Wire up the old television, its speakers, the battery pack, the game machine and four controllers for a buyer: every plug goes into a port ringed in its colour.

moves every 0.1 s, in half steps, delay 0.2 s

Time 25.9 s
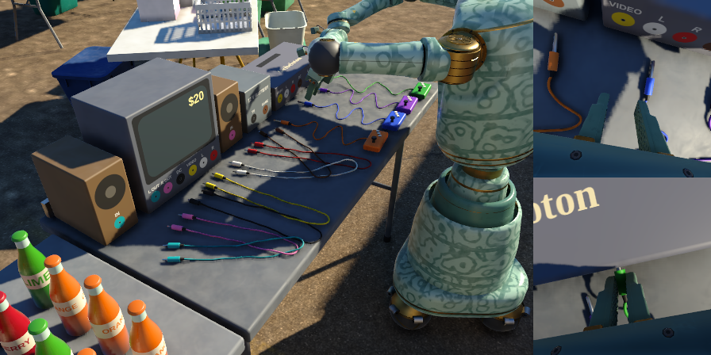C536 R537691679470593520555500584012e619616687 L526683619468593521554500584032e530616537

R486502511
R481502511
R483498512
R483496512
R483498512
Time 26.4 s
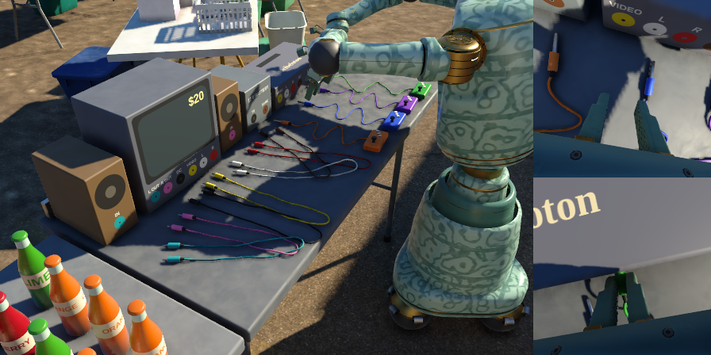C536 R537691679471594520555499584012e618616686 L526683619468593521554500584032e530616537

hold
hold
R483500512
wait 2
R493500505
R503498499
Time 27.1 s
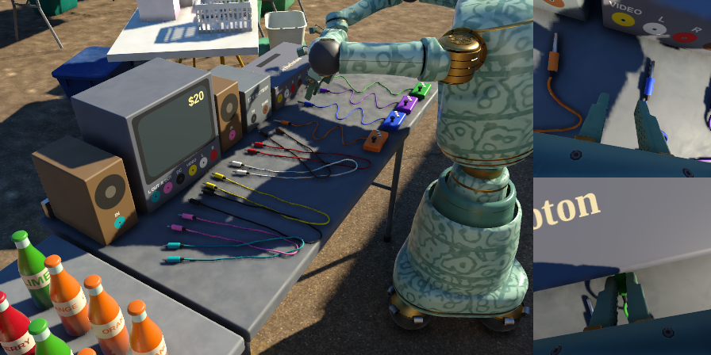C536 R537691679471594520555499584012e618616686 L526683619468593521554500584032e530616537

R504498497
hold
hold
hold
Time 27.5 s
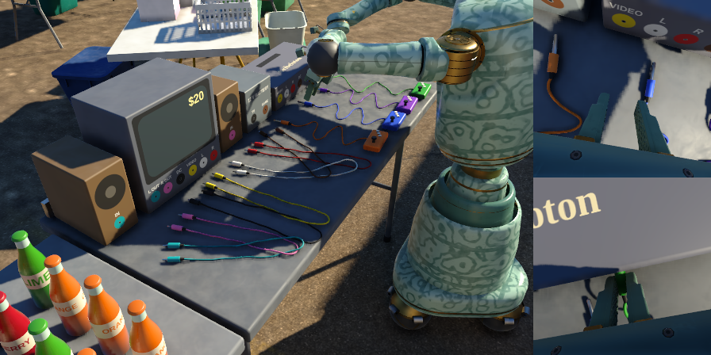C536 R537691679469593521555500584012e619615687 L526684619469593521554500584032e530616537

R504498497500500500521
hold
hold
hold
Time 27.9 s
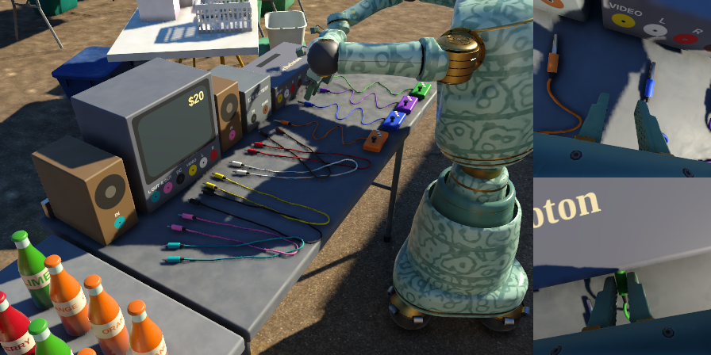C536 R537691679469593521555499584033e620615687 L526684619469593521554500584032e530616537

R501496498
R511482492
R520466481
R531464460500496500500
R536474435500492500500
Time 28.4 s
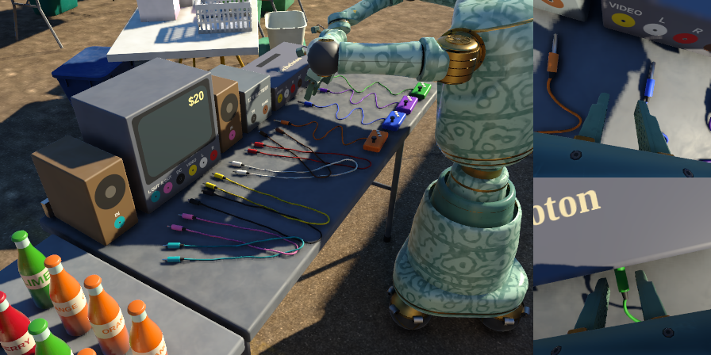C536 R539689678469593521555500584033e621613689 L526684619469593521554500584032e530616537

R536488422500492500500
R532498422500492500500
R525502436500492500500
R518502453
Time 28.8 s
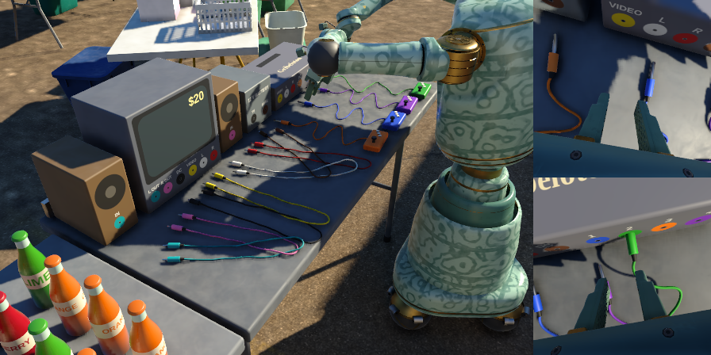C536 R546684663467593519550500587033e621608688 L526684619469593521554500584032e530616537

R510500476
R504500491
hold
hold
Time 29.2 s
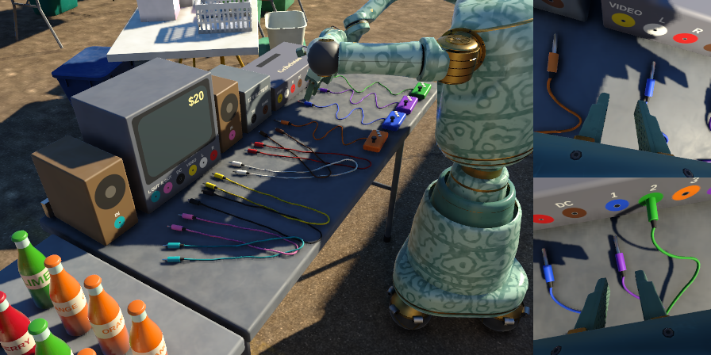C536 R548685656467592519548500588033e620608687 L526684619469593521554500584032e530616537

R500498500500498500500
R499502502500498500496
R491520505
R485540508
R480552508
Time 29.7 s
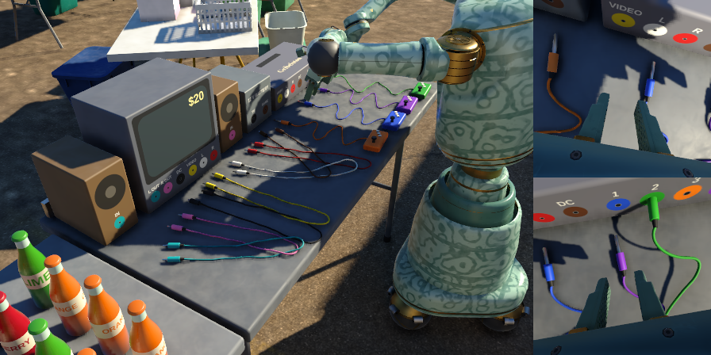C536 R548685657467593518547500588029e620609687 L526684619469593521554500584032e530616537

R480554508498500499500
R485548508
R488538505500500500497
R495520502
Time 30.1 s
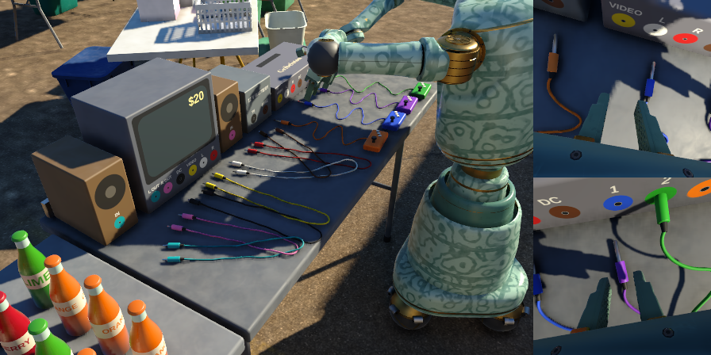C536 R543697659468593517548500588029e617617685 L526684619469593521554500584032e530616537

hold
R500506500500500500475
hold
R501506503
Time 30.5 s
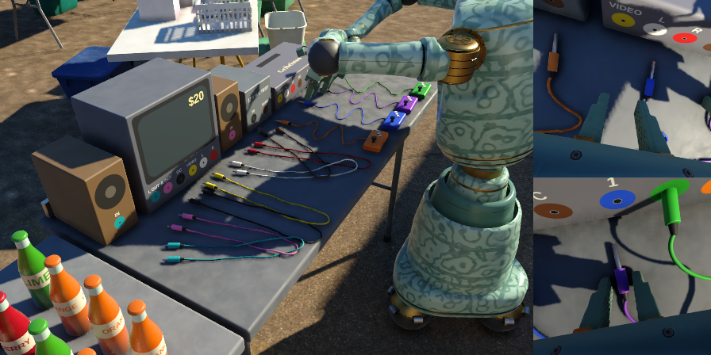C536 R543699659467593518547500588012e616618684 L526684619468593521554500584032e530616537

hold
R501490503 L501500503
R503460504 L505500509
R511434519 L510500516500498500500
R529428545500502500500 L514498520500496500500
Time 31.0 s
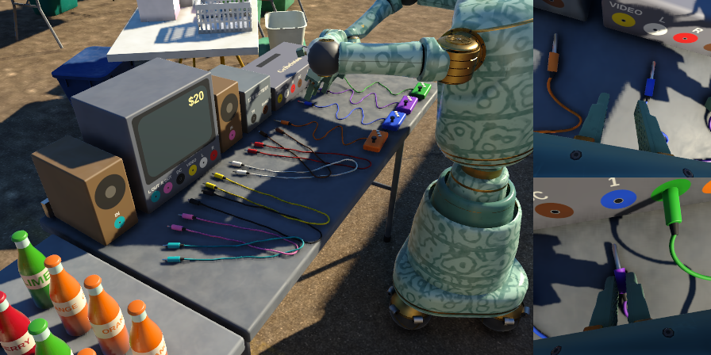C536 R543698659467593518547500588012e617616685 L526684619469593521554500584032e530616538

R545446571500506500500 L516500526500496500500
R553472591500508500500 L516502530499496502500
R554494598500508500500 L515504528500496500500
R555502601500508500500 L513502524500496500500
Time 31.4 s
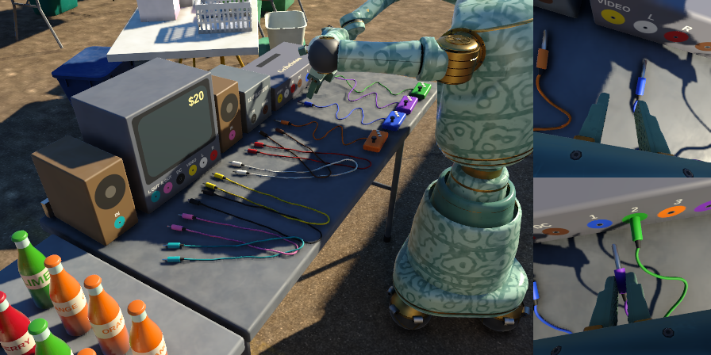C536 R551685672467593519550500586012e628608694 L529684625468593520552500586032e531616545

R543514586501506498500 L511500519
R519528561501504498500 L509500513500498500500
R499532533 L505500507
R496518513
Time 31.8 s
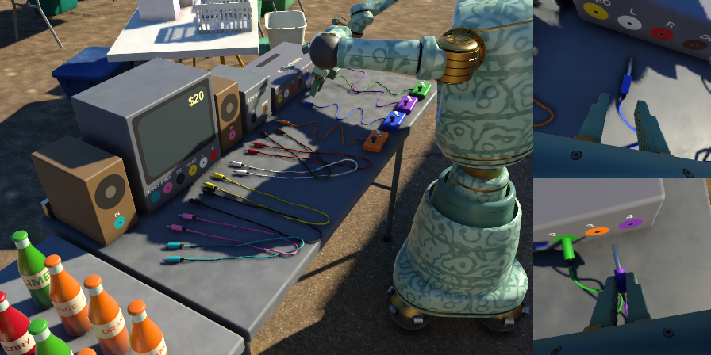C536 R559688690469593520554500584012e639610701 L531684629467593519550500587032e532616549

hold
hold
hold
R493498505
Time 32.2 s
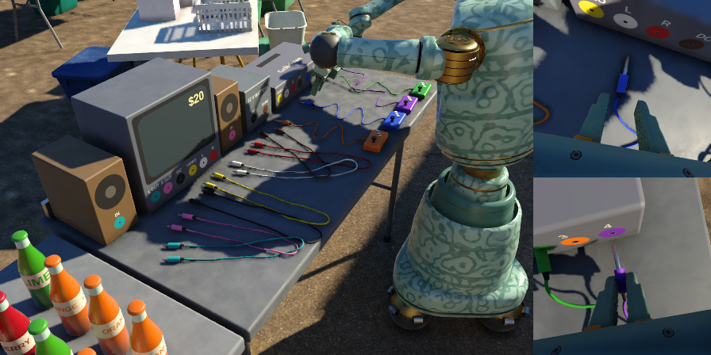C536 R558691692469593520554500584012e639611701 L532684630467593519550500587032e532616550

R486498511499502502500
R480498513
R480498514
R478498514
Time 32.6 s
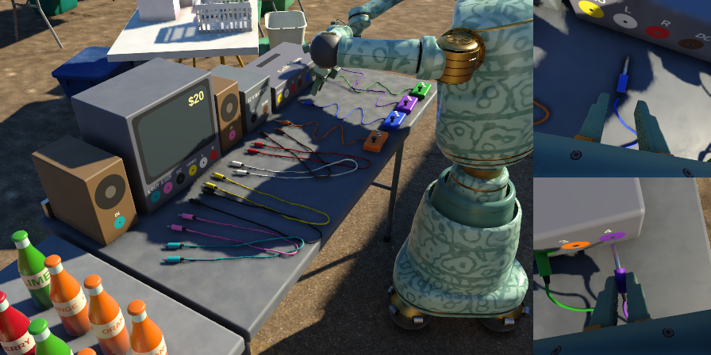C536 R556691693469593520555500584012e638612700 L532685630467593519550500587032e532616550

R478498514
R478498514
R474498516 L500500500
R473498518
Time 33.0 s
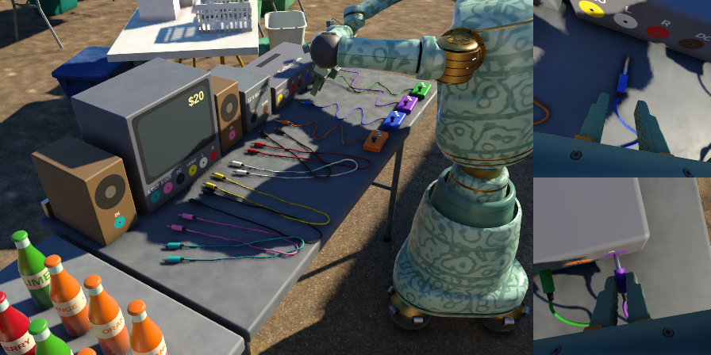C536 R552691696469593520555500584012e635613699 L532684630467593519550500587032e532616550

R469498523
R476500517
hold
hold
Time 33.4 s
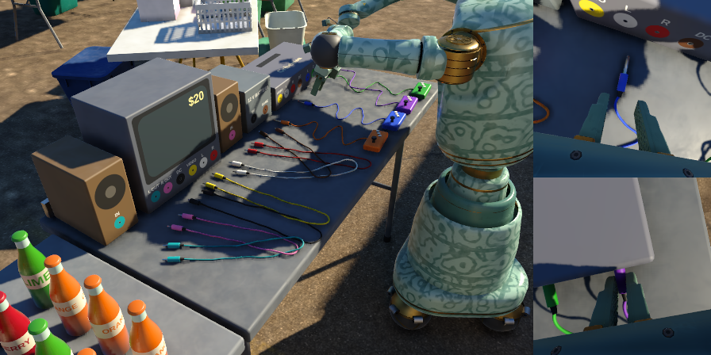C536 R549691698471594519555500584012e632614697 L532684629467593519550500587032e532617550

hold
R496498505
R503498499
R504498497
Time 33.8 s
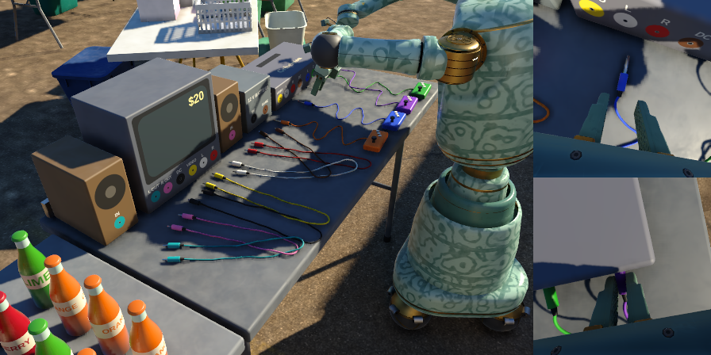C536 R549691698470593520555500584012e632614697 L532685630467593519550500587032e532617550

hold
hold
hold
R504498497500498500521 L492516503500500500496
L482534509500500500494
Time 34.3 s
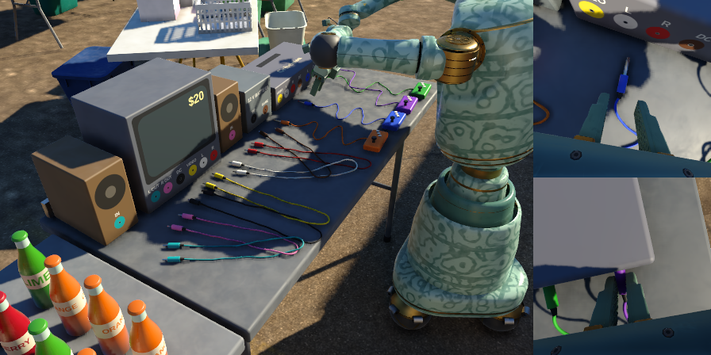C536 R549691698468593520555500584012e633614698 L531685630467593519550500587032e532616550

R503498499500500500500 L479546512
L481546511499498502500
L488540507
L491532505
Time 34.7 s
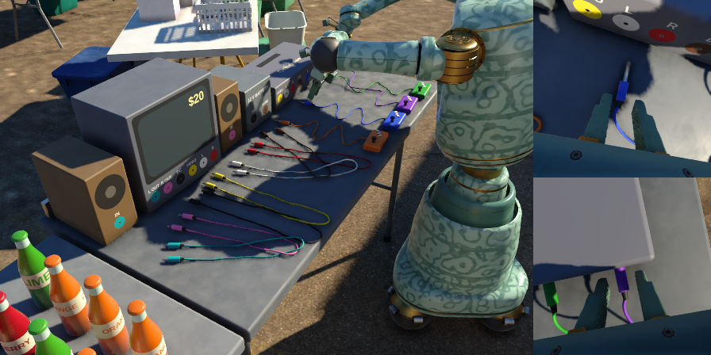C536 R550691698468593520554500584033e634613698 L528693632467593518549500587026e533622552

L495518502
hold
hold
L503498499500500500474
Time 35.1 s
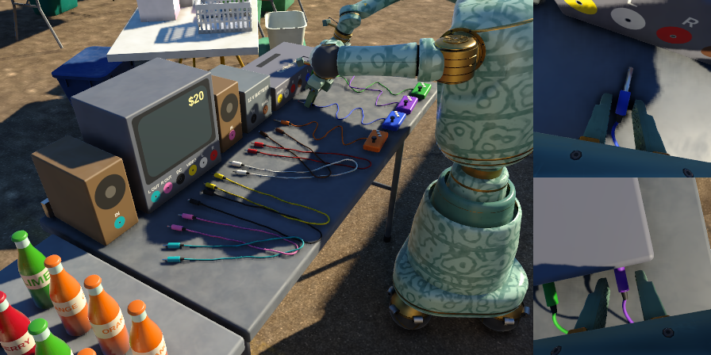C536 R550691698468593520554500584033e634613698 L526698633467593518549501587026e534625553

hold
hold
hold
R501496498 L500494500
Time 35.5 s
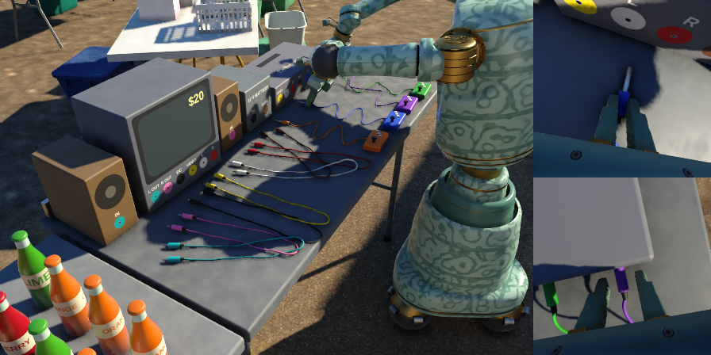C536 R550691698468593520554500584033e634613698 L526698633467593518549501587012e534625553

R507486495 L502468501
R515474492 L504442506
R534464490 L517430528500502500500
R549466486 L532436553500504500500
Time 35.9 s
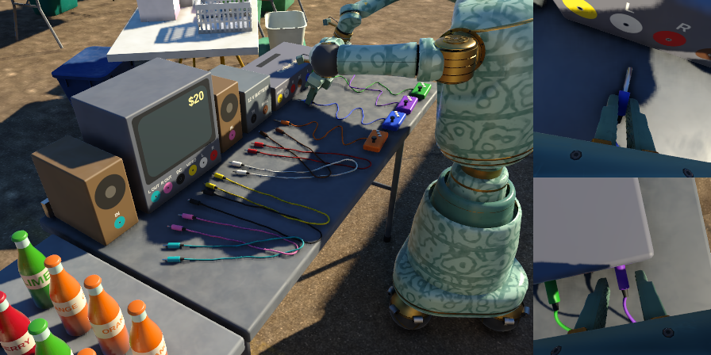C536 R552687696468593520554500584033e635612699 L527690634467593518549500587011e533622553

R563476489 L546460578500506500500
R569490491 L552486590500508500500
R570498494 L553502597500508500500
R563498495 L545510594503508499500
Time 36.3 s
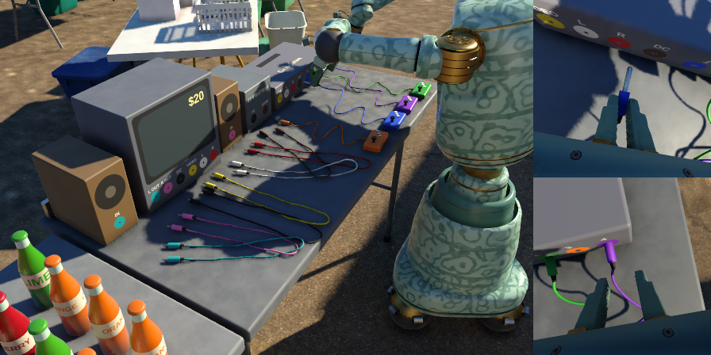C536 R563683694468593520554500584033e645607703 L535683647468593519552501585011e539618566

R549498495 L526526570
R533498496 L504534542502502501500
R517500497 L496526518
L497510505
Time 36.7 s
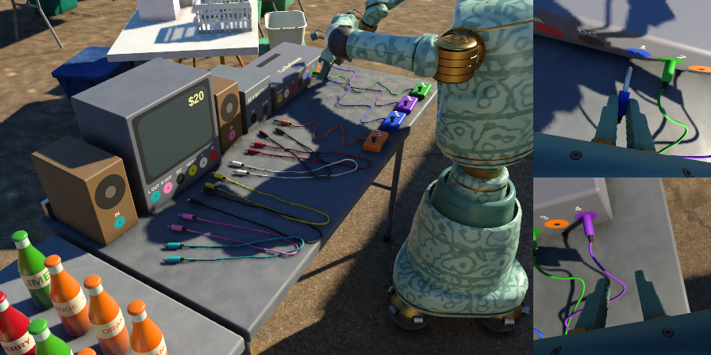C536 R573683693468593520554500584033e654606706 L541688663469593520555501583011e548624580

hold
hold
L493498505
L484498510
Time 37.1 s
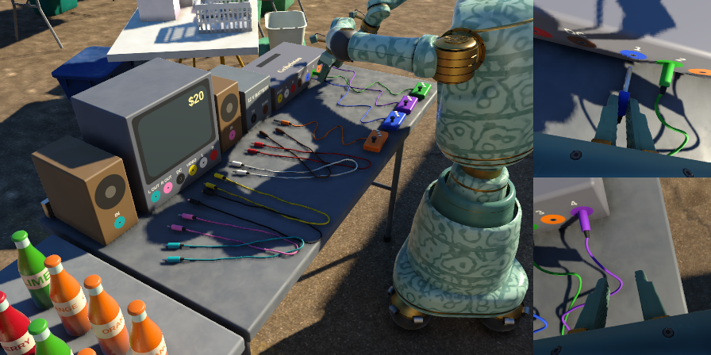C536 R574683693468593520554500584033e655606706 L540689663469593521555500583011e549625580

L480498514
L480498514502500501500
L478498514
L478500514
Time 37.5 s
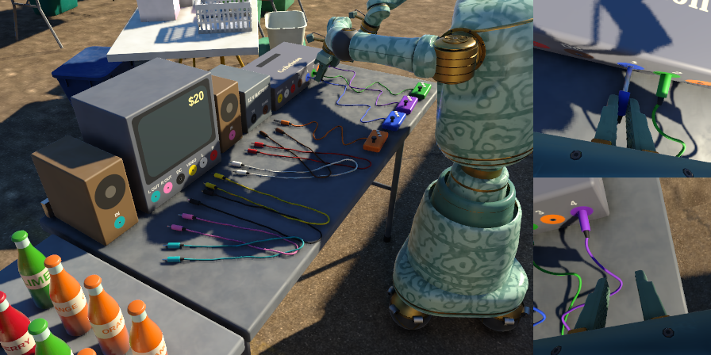C536 R574683693468593520554500584033e655606706 L536689666469593521555500583012e551626582

L477500515
L474500516
L472500517
L472500517
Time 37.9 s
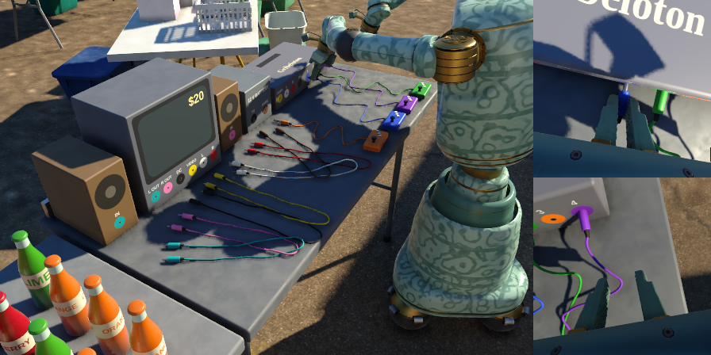C536 R574683693468593520554500584033e654606706 L532689669469593520555500583012e554627586

L479500512
hold
hold
hold
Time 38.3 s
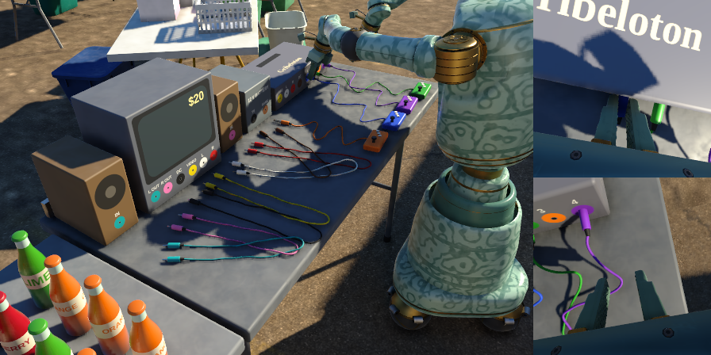C536 R574683693468593520554500584033e655606706 L531689670470594519555500583012e557628588

L494500504
L501498498
L504498497
hold
hold
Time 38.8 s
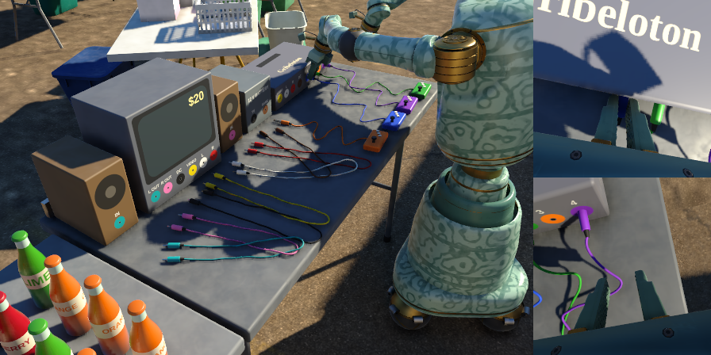C536 R573683694468593520554500584033e654606706 L531689670469593520555500583012e555627586

hold
L503498499500500500521
hold
hold
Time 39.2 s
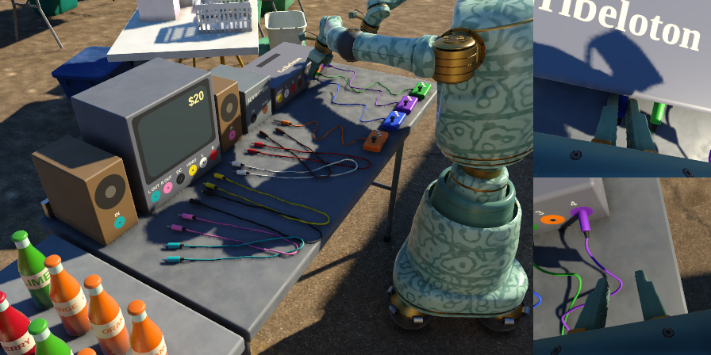C536 R574683694468593520554500584033e654606706 L531689670468593521555500583011e555627586

hold
R499500497 L502496496e496490498
R492500485500498500500 L510474485
R480498468 L516454468
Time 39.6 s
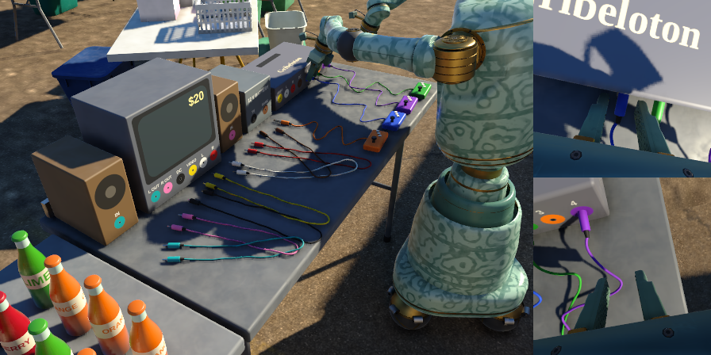C536 R574683693468593520554500584033e654606706 L531689669468593521555500583032e554627586

R468498451500498500500 L502460436
R460500440500496500500 L480478410
R457502434 L467494395
R455500433502496501500 L463500393
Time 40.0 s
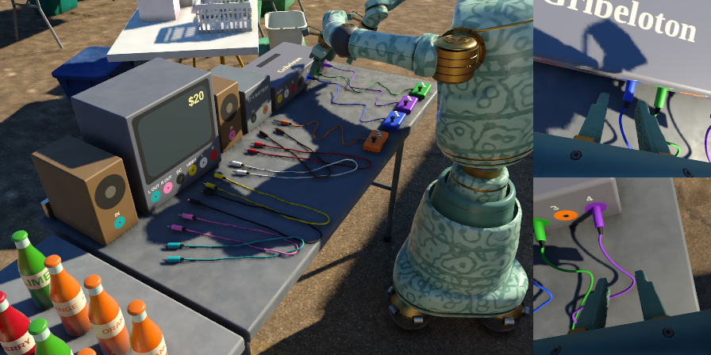C536 R568683685468593519553500585033e646606703 L531682658468592521555500583032e544620574

R457500434 L463500393e454488399
R457500434500496500500 L462500392e463488399
R457500432 L462502392e470492398
R457500432500496500500 L461504394500498500500
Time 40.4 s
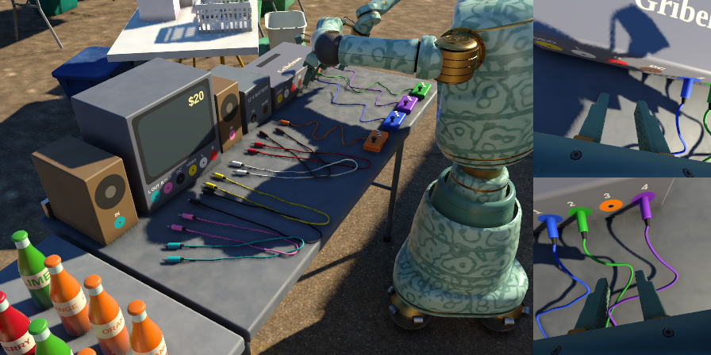C536 R558684671468593519551500586033e633606697 L523682636468592521555500583032e533618553

R455500433 L461502394
R455500433499496502500 L461500394
R457500434 L463502393
R458500435500496500500 L463504395
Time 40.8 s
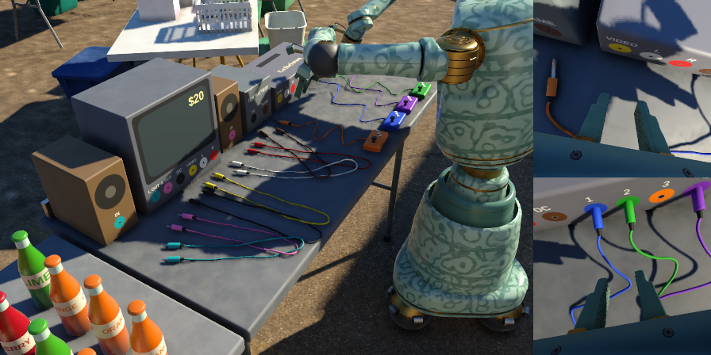C536 R548684657468593518549500587033e621607688 L515683615468592521555499584032e530618531

R458500435500496500500 L463502395
R460500440e458516450 L465502398
R469500454 L472500417
R480500468499498502500 L478500440
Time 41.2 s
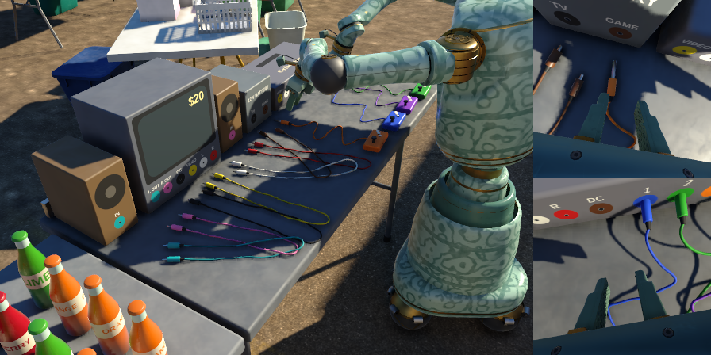C536 R539684644467593518547500588033e611609677 L507683593469593521555499584032e532619510

R490500484 L489498468
L497500487499498502500
L500498500
hold
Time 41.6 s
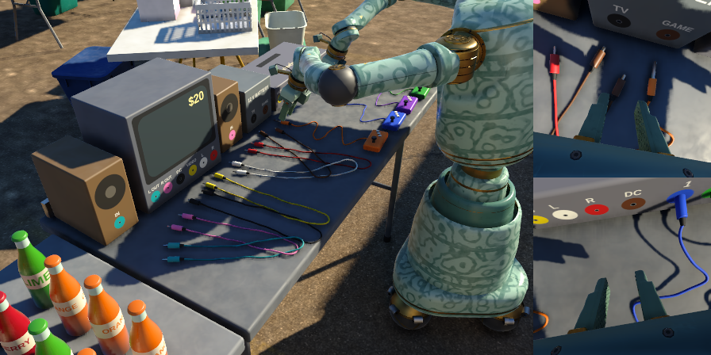C536 R537685640467593517546500589033e608611674 L504684585469593521555499584032e534619502

L500498500
hold
B500503500
B500511500
B500522500
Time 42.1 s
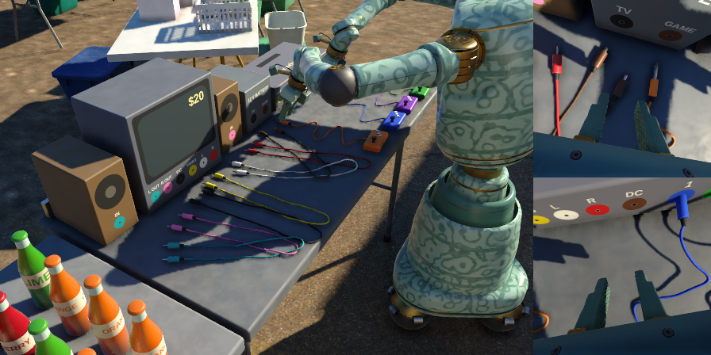C536 R537685640467593517546501589033e608611673 L504684585468593520554500584032e534619502

B500534500
B500544500
B500550499
B500554499
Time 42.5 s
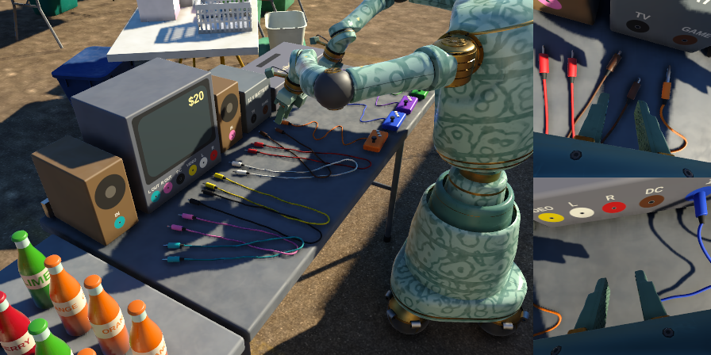C536 R531685631466593517546501589033e601611663 L498683576468593520554500584032e527619492

B500555500
B500554500
B500549500
B500541500
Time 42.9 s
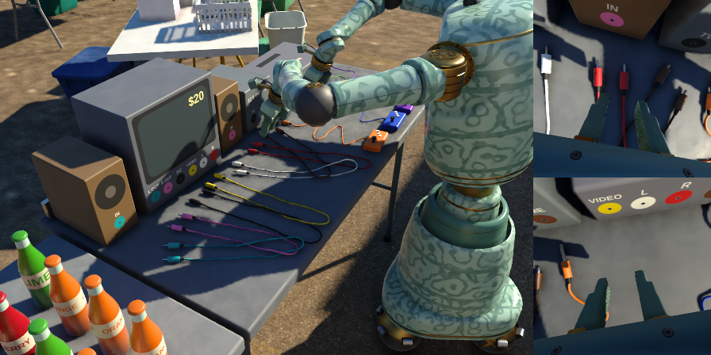C536 R517685610467593517546500589033e589611644 L484684555468593521554500584032e515619473

B500531500
B500520500
hold
hold
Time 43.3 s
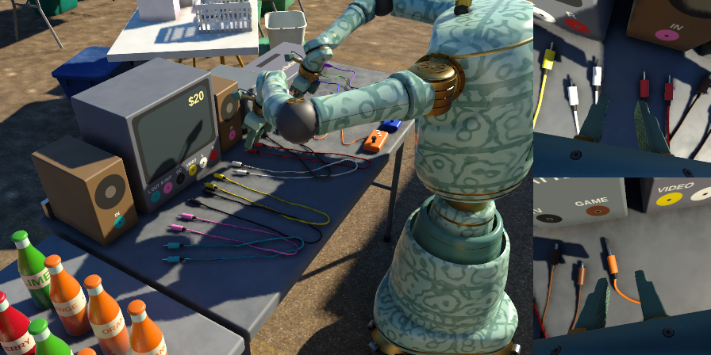C536 R510685599467593517546500589033e582611632 L477684544468593521554500584032e507619461

hold
hold
hold
R493520501500500500496
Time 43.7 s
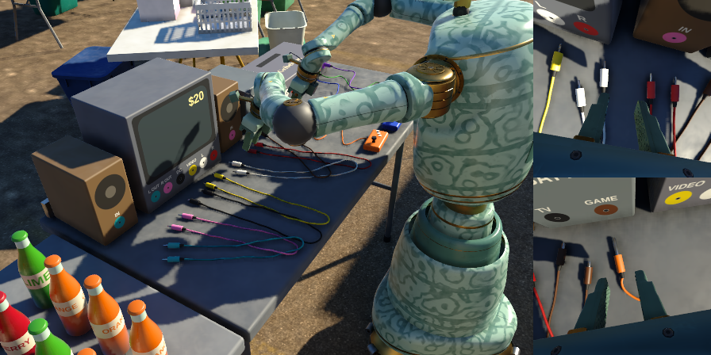C536 R510685599467593517546501589033e582611632 L477683544468593520554500584032e507619461

R485542504500500500494
R480556504
R479554503502498501500
R485548504
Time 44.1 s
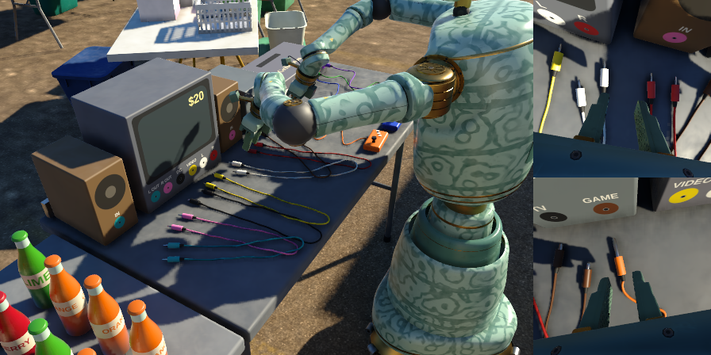C536 R508690599467593517546500589027e580616630 L477684544468593520554500584032e507619461

R489538504
R495520502
hold
R499506502500500500474
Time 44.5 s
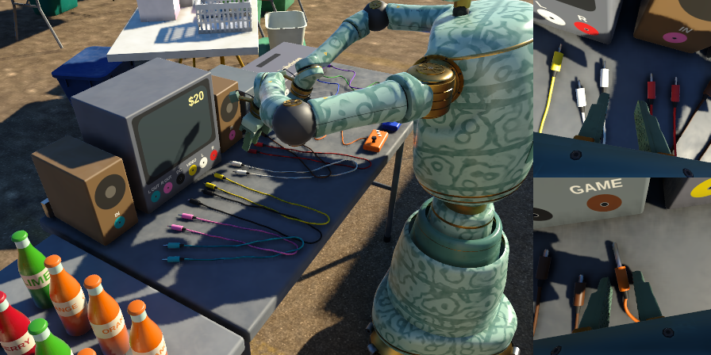C536 R505699600467593517546500589026e579621628 L477683544468592521554500584032e507619461

hold
hold
hold
R501490503
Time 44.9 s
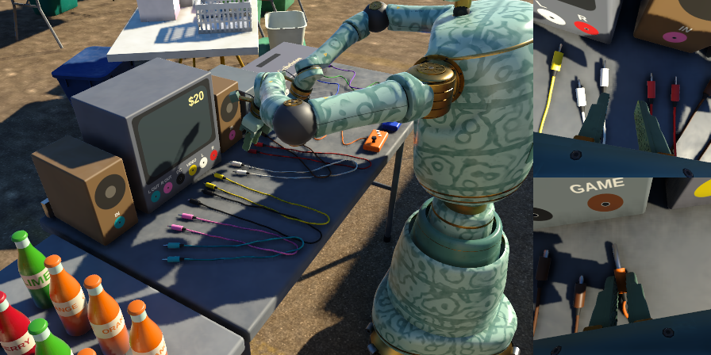C536 R504699600466593517545500589012e579621628 L477683544468592521554500584032e507619461

R501460503
R512434517
R530428544500502500500
R545448571500504500500
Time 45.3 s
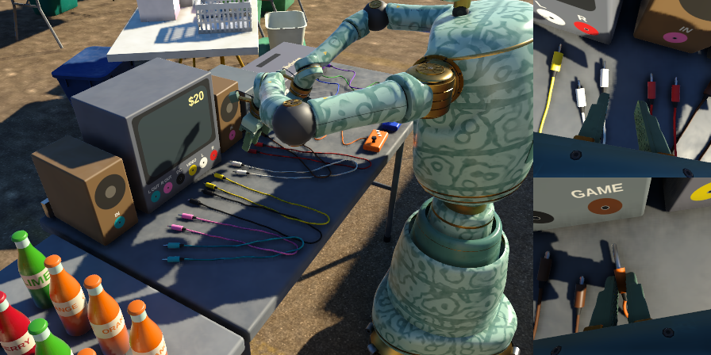C536 R505692601466593517545500589012e580616630 L477684544468593521554500584032e507619461

R555474587
R561494594499504497500
R562500597499504497500
R562498597500504500500
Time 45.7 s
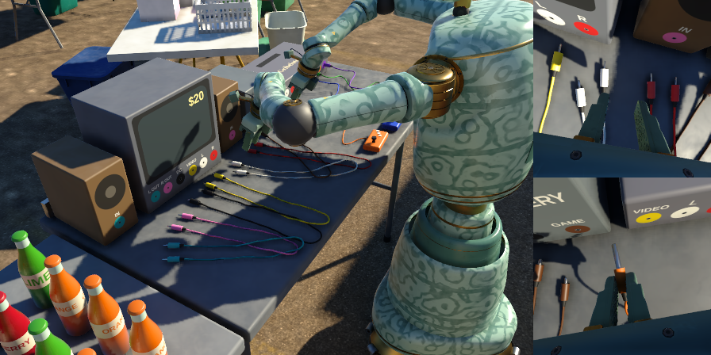C536 R516686618467593518547500588012e591610644 L477684544468593521554500584032e507619461

R562498597500504500500e576498558
R562498597501504498500e579502552
R560498596500504500500
R560498596500504500500
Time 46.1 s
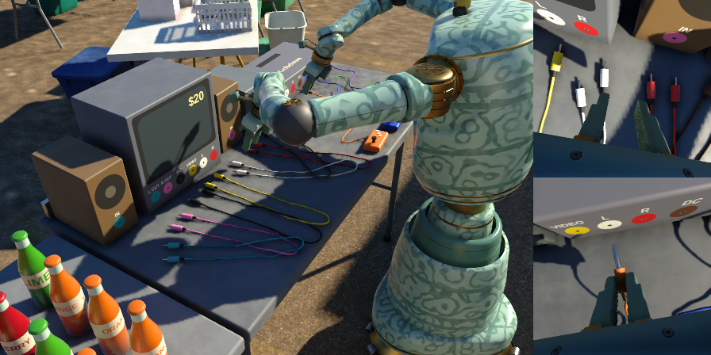C536 R527685635467593518550500587012e608609656 L477683544468592521554500584032e507619461

R560498596500504500500
R560498596501504498500
R560498596503504499500
R560500596502506501500
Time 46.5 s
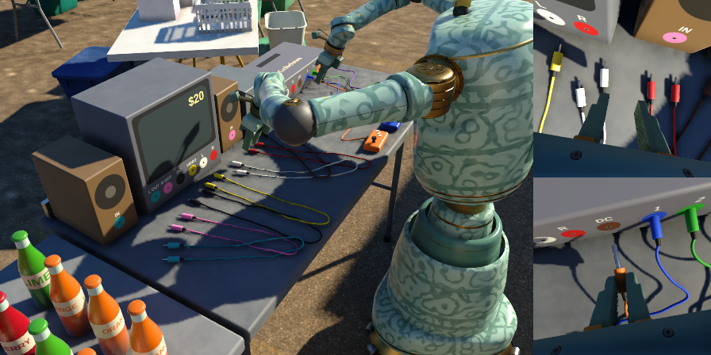C536 R539685655468593519552501586012e624609664 L477684544468593521554500584032e507619461

R558504595
R544514584500504500500
R517530560
R499532533
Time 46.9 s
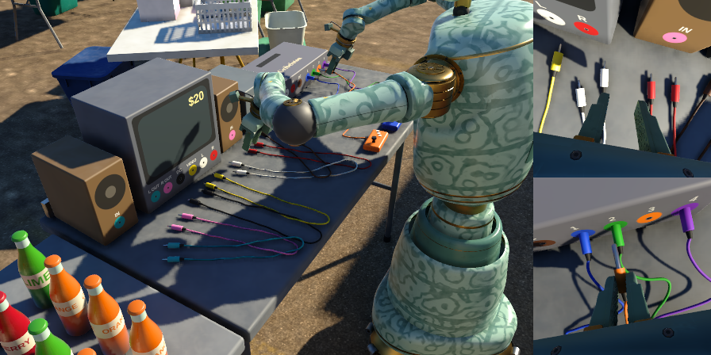C536 R551686675468593520554500584012e638611667 L477683544468592521554500584032e507619461

R496516513
hold
hold
hold
